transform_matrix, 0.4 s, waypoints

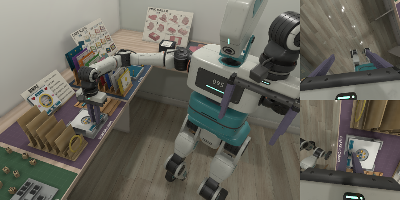R 486 -418 900, 0 0 -100, 39 -92 0, 18. L 399 187 1218, 0 0 -100, 0 -100 0, 128. Base. Camera 874 231 1603, -61 -49 -62, -65 75 4
right matrix: 0.922 0.386 -0.004 0.486 0.386 -0.922 0.001 -0.418 -0.004 -0.002 -1.000 0.900; gripper: 0.018
left matrix: 1.000 0.001 0.000 0.399 0.001 -1.000 -0.001 0.187 0.000 0.001 -1.000 1.218; gripper: 0.128
base: 0.000 0.000 0.000

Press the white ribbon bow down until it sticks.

right matrix: 0.922 0.387 -0.003 0.480 0.387 -0.922 0.002 -0.405 -0.002 -0.003 -1.000 0.904
